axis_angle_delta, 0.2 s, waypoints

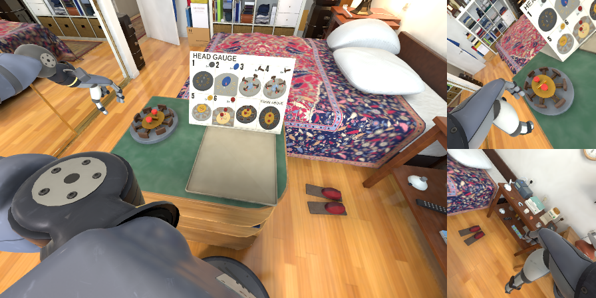R 539 -212 294, -1 0 -100, 80 -60 0, 96, tips 15 -12 123, 21 106 124, 4 106 125, -13 107 122, -28 104 102. L 254 698 170, 0 0 -100, -94 -35 0, 59, tips 15 -10 124, 23 -84 125, 7 -84 125, -10 -40 66, -22 -39 59. Base. Camera 109 49 555, 49 41 -77, 64 -77 0

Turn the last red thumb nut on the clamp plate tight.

right position: 0.0 0.0 0.0
left position: -0.3 0.1 0.1; rotation: 0.00 0.00 1.00 3.8; thumb: 0.0 0.0 0.0; index: 0.0 -0.1 0.0; middle: -0.1 0.0 0.0; ring: 0.0 -0.1 -0.1; little: 0.0 0.0 0.0
base: 0.0 0.0 0.0
